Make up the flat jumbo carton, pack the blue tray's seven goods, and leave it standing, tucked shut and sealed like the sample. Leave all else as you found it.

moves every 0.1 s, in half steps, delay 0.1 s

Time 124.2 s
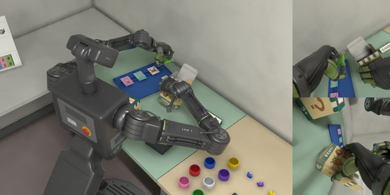C543 R532810595533579552419496558096t516487623i522606624m503601626r487599622l472605602e568777489 L525779617513599501425510435015t518474607i517433608m506455563r490458556l478458551e440770630

L588514469501498492500
L567524475501498492500
L540534483
L517546492
L502548496500500497500
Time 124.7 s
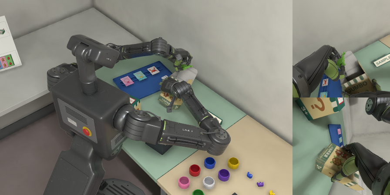C543 R532810595533579552419496558096t516486622i522606624m503601626r487599622l472605602e568777489 L546785610519598502427515434015t518474607i517433608m506455563r490458556l478458551e454771621

L494538499
L494524499
L496510498
hold
hold
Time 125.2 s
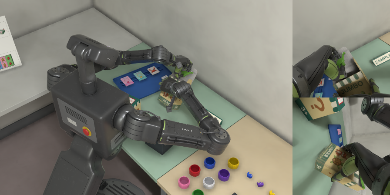C543 R532810595533579552419496558096t516486622i522606624m503601626r487599622l472605602e568777489 L547793610520598502427516434015t518474607i517433608m506455563r490458556l478458551e452776620

Lt498495498r500499499
hold
hold
hold
L496498501
